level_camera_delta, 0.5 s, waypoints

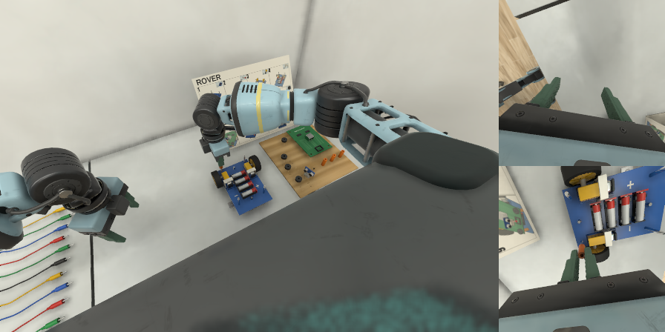R -103 515 400, 0 100 1, 46 0 -89, 12. L -308 459 166, 0 100 1, 1 -1 100, 78. Base. Camera 1371, 0 81 59, 100 0 0

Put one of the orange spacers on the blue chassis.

R501529500500500500488 L500500500 B500500500
